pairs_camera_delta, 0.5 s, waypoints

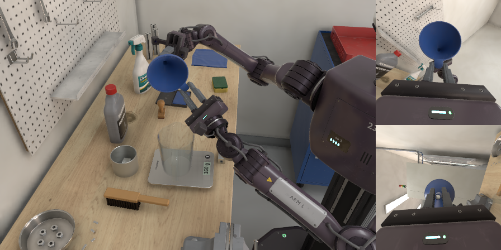R -76 -193 932, -31 49 -81, -20 80 56, 17. L -1 -101 901, -54 -77 34, 69 -64 -34, 21. Camera 1739, 0 -77 -64

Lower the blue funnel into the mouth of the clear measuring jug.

R: position x=+0 y=+0 z=+0 rotation rx=-0.1 ry=+0.0 rz=+0.0 grip=+37 | L: position x=+0 y=+0 z=+0 rotation rx=+0.1 ry=-0.1 rz=+0.0 grip=-21
